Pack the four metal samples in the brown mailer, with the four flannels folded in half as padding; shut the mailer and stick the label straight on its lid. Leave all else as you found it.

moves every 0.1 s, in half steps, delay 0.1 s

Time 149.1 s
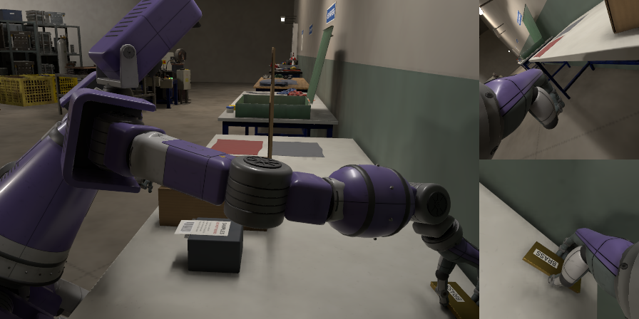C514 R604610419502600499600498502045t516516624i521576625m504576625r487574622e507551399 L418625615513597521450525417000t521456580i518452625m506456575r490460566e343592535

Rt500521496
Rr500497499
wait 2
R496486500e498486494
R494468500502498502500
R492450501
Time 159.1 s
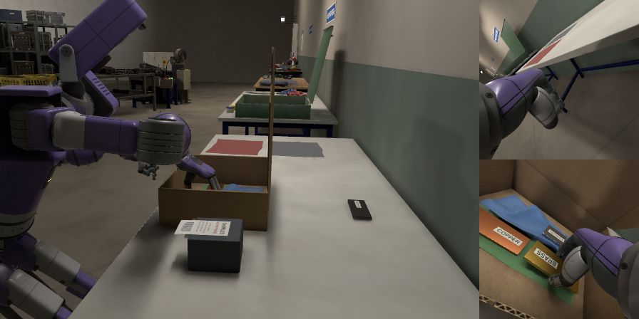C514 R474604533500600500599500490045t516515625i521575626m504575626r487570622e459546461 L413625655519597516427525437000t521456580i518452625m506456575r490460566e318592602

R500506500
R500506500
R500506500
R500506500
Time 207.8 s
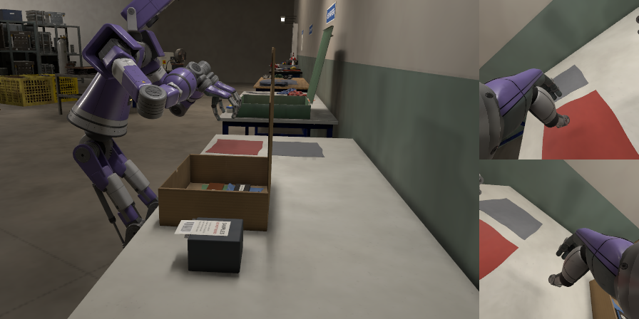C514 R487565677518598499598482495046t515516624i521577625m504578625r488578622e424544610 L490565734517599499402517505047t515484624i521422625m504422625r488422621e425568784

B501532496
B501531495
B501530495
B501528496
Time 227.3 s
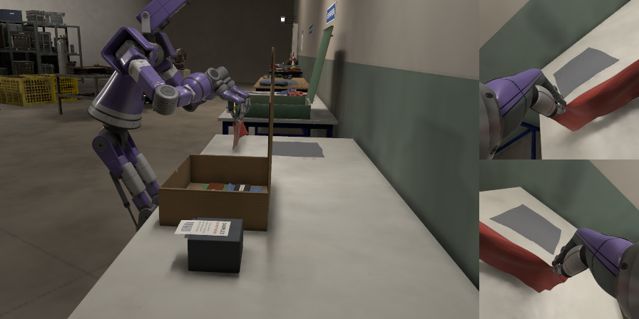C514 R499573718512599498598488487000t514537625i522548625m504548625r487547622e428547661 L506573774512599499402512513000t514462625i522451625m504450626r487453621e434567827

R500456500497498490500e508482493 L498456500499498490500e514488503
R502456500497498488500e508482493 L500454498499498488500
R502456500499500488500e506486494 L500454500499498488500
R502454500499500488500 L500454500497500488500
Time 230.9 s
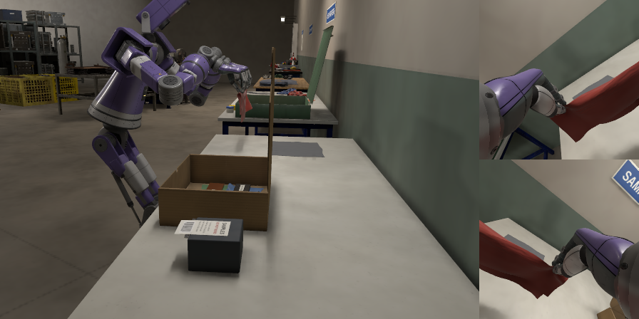C514 R503542716536593497593464490000t514537625i522548625m504548625r487547622e433538657 L509542773535593497407536510000t514462625i522451625m504451626r487453621e445559823

B500492500
B501490500
B501488500
B500486500
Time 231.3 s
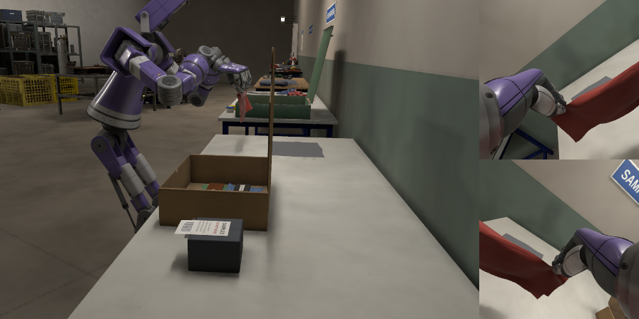C514 R503542713536593497593464490000t514537625i522548625m504548625r487547622e433538655 L509542770536593497407536510000t514462625i522451625m504451626r487453621e445559820

B500484500
B501483500
B501481500
B501479500
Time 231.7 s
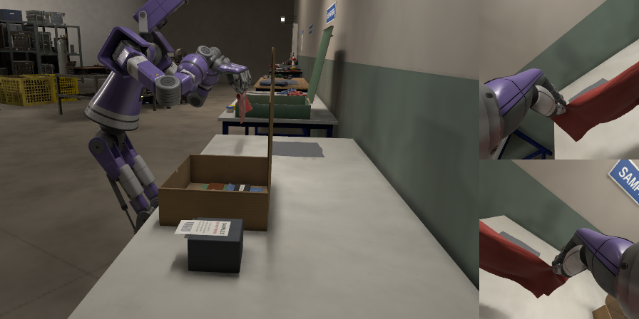C514 R502542705536593497593464490000t514537625i522548625m504548625r487547622e433538646 L508542762536593497407536510000t514462625i522451625m504451626r487453621e444559812

B501478500
B500477500
B500474500
B501473500
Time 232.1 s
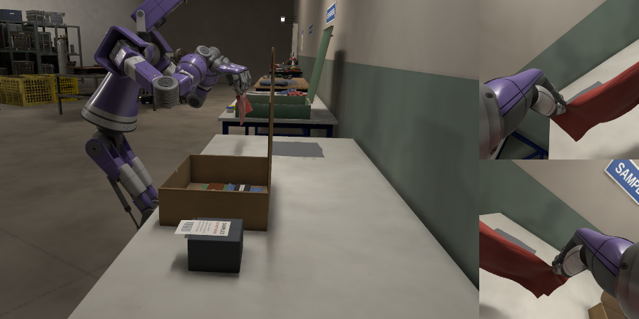C514 R502542697536593497593464490000t514537625i522548625m504548625r487547622e432538638 L508542753535593497407536510000t514462625i522451625m504451626r487453621e444559804

B501472500
B501471500
B501470500
B501468500
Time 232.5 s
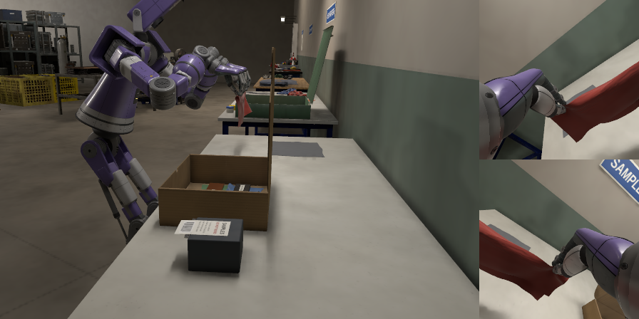C514 R501542684536593497593464490000t514537625i522548625m504548625r487547622e431538626 L507542741535593497407536510000t514462625i522451625m504451626r487453621e443559792

B501467500
B501466500
B501466500
B502465500
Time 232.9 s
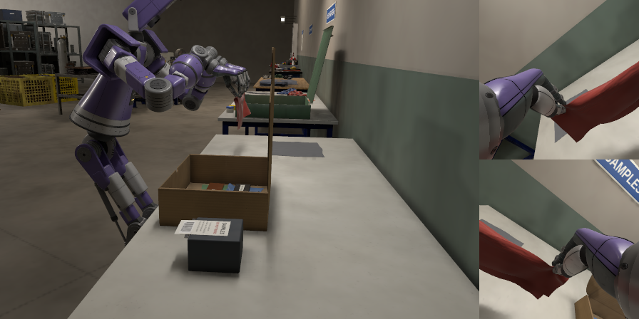C514 R500542668536593497593464490000t514537625i522548625m504548625r487547622e430538608 L506542725535593497407536510000t514462625i522451625m504451626r487453621e442559774

B502464500
B501462500
B501461500
B501461501
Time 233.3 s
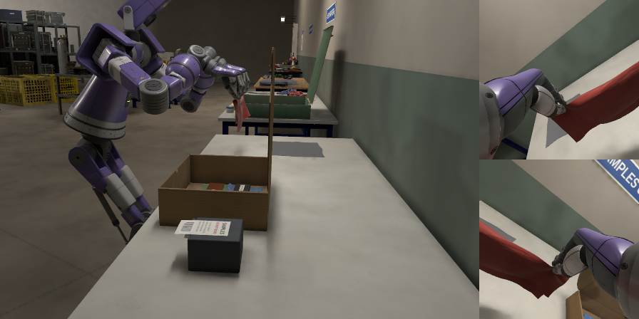C514 R499542654536593497593464490000t514537625i522548625m504548625r487547622e429538596 L505542711535593497407536510000t514462625i522451625m504451626r487453621e441559762

B501461501
B501461500
B502461500
B502459500
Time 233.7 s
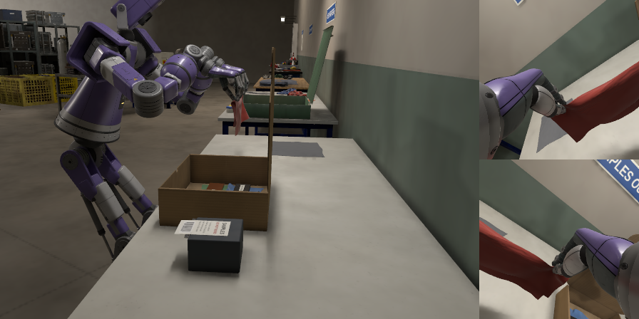C514 R498542635536593497593464491000t514537625i522548625m504548625r487547622e428538574 L503542692535593497407536509000t514462625i522451625m504451626r487453621e439559740

B501459500
B501459500
B501459500
B501459500
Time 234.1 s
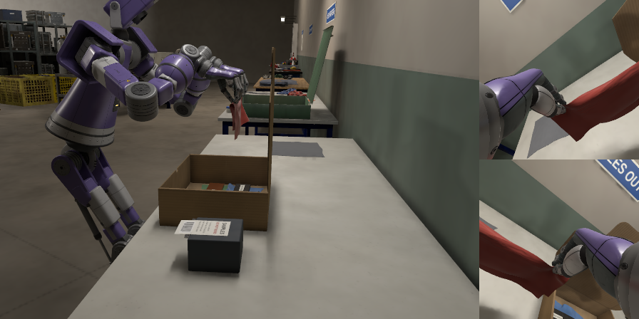C514 R496542617536593497593464491000t514537625i522548625m504548625r487547622e426538556 L502542674536593497407536509000t514462625i522451625m504451626r487453621e438559722

R500500500 B501459500
B502460500
B502461500
B501460500
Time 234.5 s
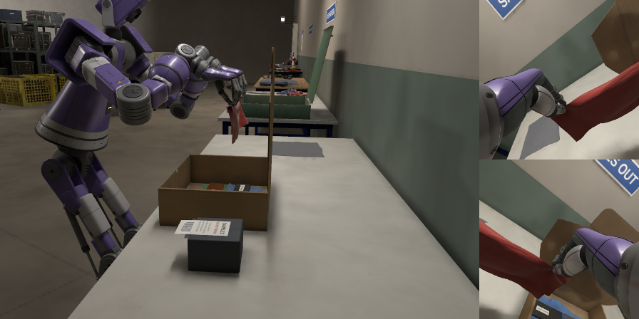C514 R495542599536593497593464491000t514537625i522548625m504548625r487547622e425538539 L501542656536593497407536509000t514462625i522451625m504451626r487453621e437559705

B501461500
B501462500
B501462500
B501463500
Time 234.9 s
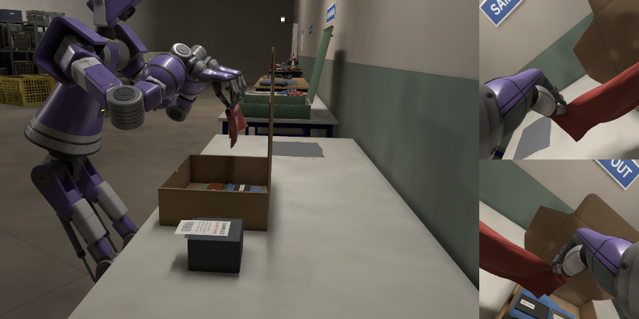C514 R494542584536593497593464491000t514537625i522548625m504548625r487547622e424538526 L500542641536593497407536509000t514462625i522451625m504451626r487453621e436559692

B502464500
B501465500
B501466500
B501467500
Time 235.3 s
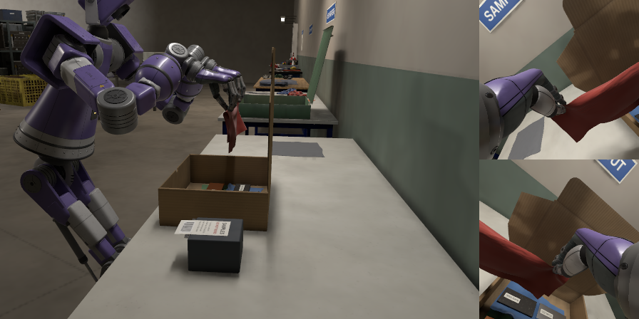C514 R493542566536593497593464491000t514537625i522548625m504548625r487547622e423538506 L499542623535593497407536509000t514462625i522451625m504451626r487453621e435559672

B501468500
B501468500
B501470500
B501471500
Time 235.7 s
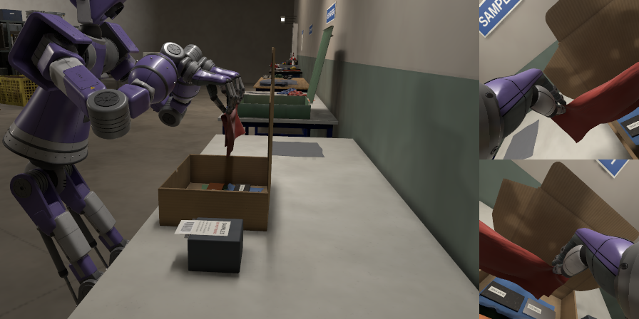C514 R492542552536593497593464491000t514537625i522548625m504548625r487547622e422538492 L498542609536593497407536509000t514462625i522451625m504451626r487453621e434559658

B501473500
B501475500
B501476500
B501477500
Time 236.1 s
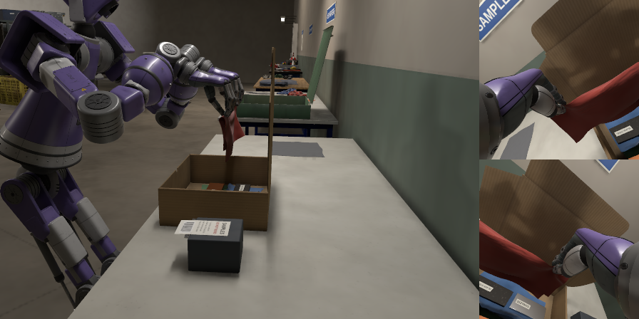C514 R491542542536593497593464491000t514537625i522548625m504548625r487547622e422538484 L497542599536593497407536509000t514462625i522451625m504451626r487453621e433559649

B501478500
B500480500
B500483500
B501484500
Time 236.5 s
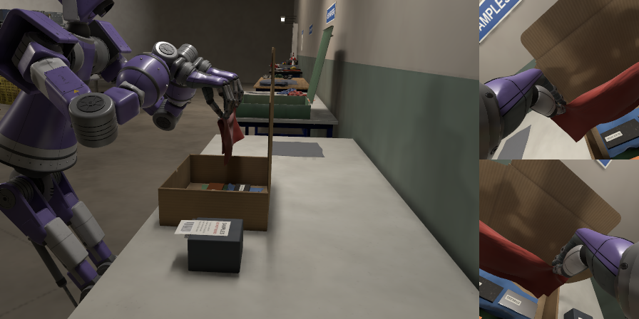C514 R491542532536593497593464491000t514537625i522548625m504548625r487547622e421538474 L496542589535593497407536509000t514462625i522451625m504451626r487453621e433559640

B501485500
B500487500
B500489500
B500490500
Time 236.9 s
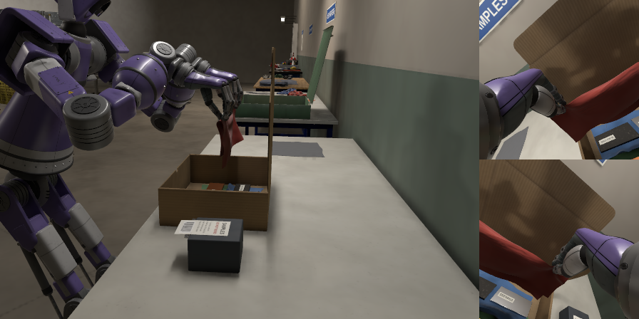C514 R490542526536593497593464491000t514537625i522548625m504548625r487547622e421538468 L496542582535593497407536509000t514462625i522451625m504451626r487453621e432559633

B500492500
B501495500
B501497500
B500498500
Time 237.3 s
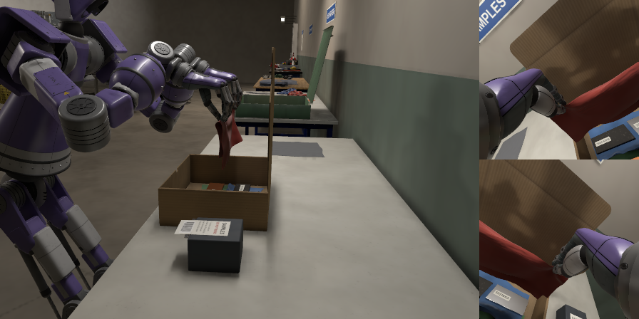C514 R490542522536593497593464491000t514537625i522548625m504548625r487547622e420538464 L496542579536593497407536509000t514462625i522451625m504451626r487453621e432559630

hold
hold
hold
hold
